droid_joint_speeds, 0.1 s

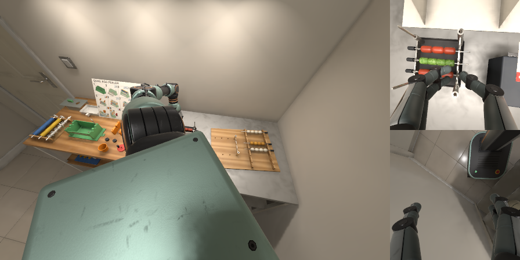R joints -34 6 136 -1 -103 -90, 224 -276 975, -3 -12 -99, -7 99 -12, 126, tips 0 -75 146, 12 74 147, -12 74 147. L joints -14 66 44 92 -82 -83, 207 681 956, -12 -34 -93, -84 53 -9, 15, tips 0 17 145, 12 -15 147, -12 -15 147. Torso joints 905. Base. Head 66 52. Camera 82 71 1659, 25 55 -79, 91 -41 0

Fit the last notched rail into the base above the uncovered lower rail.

[0.02, -0.01, -0.01, 0.00, -0.01, -0.01, 0.00, 0.000, 0.000, 0.000, 0.000, 0.000, 0.000, 0.000, 0.000, 0.000, -0.39, 0.34, 0.77, 0.37, 0.23, 0.63, 0.88, 0.000, 0.000, 0.000, 0.000, 0.000, 0.000, 0.000, 0.000, 0.000, -0.001, 0.000, 0.000, 0.00, 0.00, 0.00]
